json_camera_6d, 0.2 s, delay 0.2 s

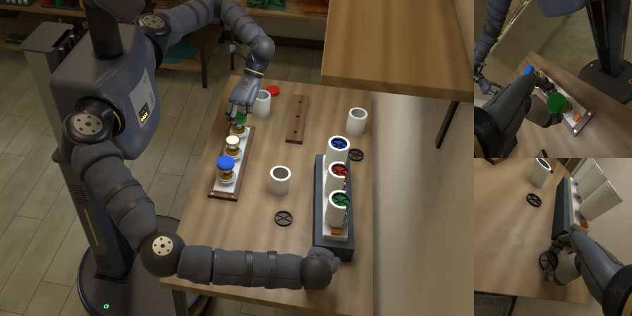R 186 297 1190, 1 69 72, 38 -67 64, 45, tips 15 17 124, 24 77 125, 6 77 125, -10 40 60, -21 40 55. L 6 -132 1496, -1 71 70, 53 -59 61, 46, tips 14 -16 124, 24 -77 126, 6 -77 125, -10 -43 56, -22 -42 51. Base. Camera 1075, 0 -70 -71
{"right": {"position": [0.186, 0.297, 1.190], "rotation": [-0.926, -0.266, 0.268, 0.377, -0.670, 0.640], "gripper": 0.045, "thumb": [0.015, 0.017, 0.124], "index": [0.024, 0.077, 0.125], "middle": [0.006, 0.077, 0.125], "ring": [-0.010, 0.040, 0.060], "little": [-0.021, 0.040, 0.055]}, "left": {"position": [0.006, -0.132, 1.496], "rotation": [-0.849, -0.379, 0.367, 0.528, -0.593, 0.608], "gripper": 0.046, "thumb": [0.014, -0.016, 0.124], "index": [0.024, -0.077, 0.126], "middle": [0.006, -0.077, 0.125], "ring": [-0.010, -0.043, 0.056], "little": [-0.022, -0.042, 0.051]}, "base": [0.000, 0.000, 0.000]}

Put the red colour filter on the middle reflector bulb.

{"right": {"position": [0.167, 0.241, 1.175], "rotation": [-0.934, -0.252, 0.252, 0.357, -0.681, 0.639], "gripper": 0.030, "thumb": [0.016, 0.032, 0.122], "index": [0.023, 0.070, 0.124], "middle": [0.006, 0.070, 0.123], "ring": [-0.010, 0.041, 0.057], "little": [-0.022, 0.042, 0.051]}, "left": {"position": [0.007, -0.140, 1.489], "rotation": [-0.849, -0.379, 0.368, 0.528, -0.594, 0.607], "gripper": 0.055, "thumb": [0.014, -0.011, 0.124], "index": [0.024, -0.082, 0.125], "middle": [0.006, -0.082, 0.125], "ring": [-0.010, -0.041, 0.056], "little": [-0.021, -0.041, 0.051]}, "base": [0.000, 0.000, 0.000]}
